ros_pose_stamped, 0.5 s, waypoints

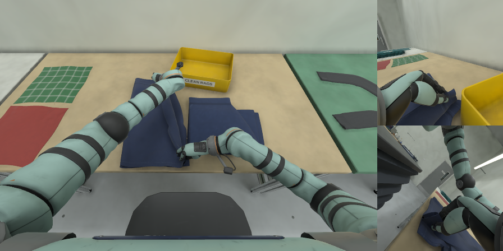R 299 24 29, 0 50 -87, -1 87 50, 0, tips 13 30 105, 18 40 105, 4 42 107. L 711 131 38, 66 -9 -75, -23 -97 -9, 0, tips 14 -34 105, 19 -43 106, 3 -40 105. Base. Head 0 52. Camera 120 -1 528, 54 0 -84, 0 -100 0
right_pose: {position: {x: 0.2991, y: 0.0238, z: 0.0286}, orientation: {x: -0.003, y: 0.966, z: 0.258, w: 0.000}}
right_gripper: {position: 0.0000}
right_thumb: {thumb_x: 0.0127, thumb_y: 0.0301, thumb_z: 0.1051}
right_index: {index_x: 0.0180, index_y: 0.0400, index_z: 0.1048}
right_middle: {middle_x: 0.0036, middle_y: 0.0418, middle_z: 0.1067}
left_pose: {position: {x: 0.7105, y: 0.1315, z: 0.0375}, orientation: {x: -0.926, y: 0.127, z: -0.356, w: 0.002}}
left_gripper: {position: 0.0000}
left_thumb: {thumb_x: 0.0139, thumb_y: -0.0344, thumb_z: 0.1054}
left_index: {index_x: 0.0187, index_y: -0.0433, index_z: 0.1059}
left_middle: {middle_x: 0.0030, middle_y: -0.0396, middle_z: 0.1054}
base: {forward: 0.0000, left: 0.0000, turn_left: 0.000}
head: {pan: -0.001, tilt: 0.901}

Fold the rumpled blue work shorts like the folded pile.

right_pose: {position: {x: 0.2990, y: 0.0214, z: 0.0284}, orientation: {x: -0.003, y: 0.967, z: 0.255, w: 0.000}}
right_thumb: {thumb_x: 0.0152, thumb_y: 0.0506, thumb_z: 0.0956}
right_index: {index_x: 0.0165, index_y: 0.0329, index_z: 0.1003}
right_middle: {middle_x: 0.0041, middle_y: 0.0383, middle_z: 0.1022}
left_pose: {position: {x: 0.7113, y: 0.1310, z: 0.0349}, orientation: {x: -0.925, y: 0.127, z: -0.357, w: 0.001}}
left_thumb: {thumb_x: 0.0148, thumb_y: -0.0529, thumb_z: 0.0954}
left_index: {index_x: 0.0167, index_y: -0.0333, index_z: 0.1004}
left_middle: {middle_x: 0.0035, middle_y: -0.0396, middle_z: 0.1024}
base: {forward: 0.0000, left: -0.0002, turn_left: 0.000}
head: {pan: 0.000, tilt: 0.898}
